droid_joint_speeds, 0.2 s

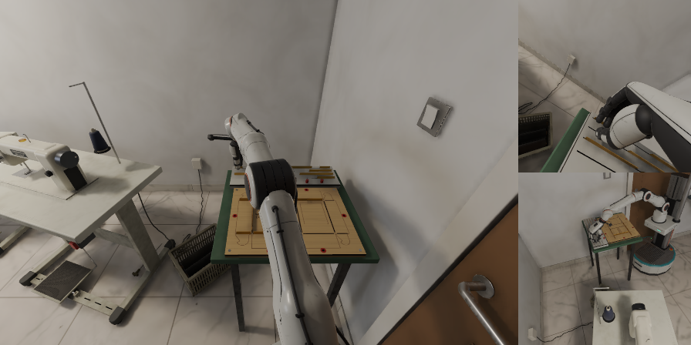R joints 8 50 51 -25 51 7, 887 -130 874, -1 2 -100, 92 -38 -1, 7, tips 21 52 176, 34 80 178, 9 80 177, -14 57 94, -31 55 85. Torso joints 390. Base. Head -23 36. Camera 21 123 1473, 75 -32 -59, -39 -92 0

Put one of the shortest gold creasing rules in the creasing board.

[0.00, -0.04, 0.05, 0.00, -0.02, 0.01, 0.95, 0.000, 0.000, 0.000, 0.000, 0.000, 0.000, 0.000, 0.000, 0.000, 0.000, 0.000, 0.000, 0.000, 0.000, 0.000, 0.000, 0.115, -0.051, 0.01, 0.00, 0.00]
